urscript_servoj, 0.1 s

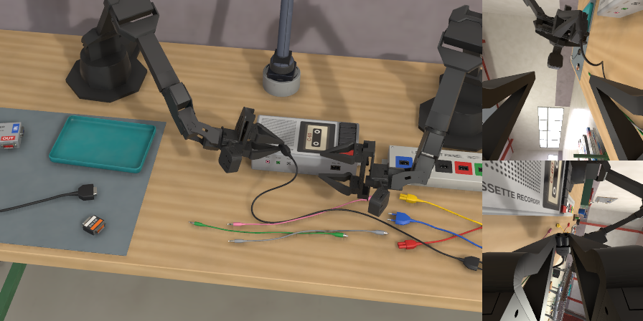R joints 44 36 89 93 56 -39, 352 49 111, -23 93 -28, -21 24 95, 15. L joints 17 25 116 105 78 -52, 423 162 137, 5 -100 -1, -3 1 -100, 66. Camera 1670 236 1368, -70 -14 -70, -20 98 0
servoj([0.7712, 0.6228, 1.5452, 1.6215, 0.9757, -0.6810]) # right
rq_move(199) # right
servoj([0.2886, 0.4402, 2.0321, 1.8323, 1.3557, -0.8989]) # left
rq_move(0) # left

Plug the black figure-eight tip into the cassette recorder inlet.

servoj([0.7801, 0.7856, 1.3452, 1.7439, 1.0206, -0.6199]) # right
rq_move(216) # right
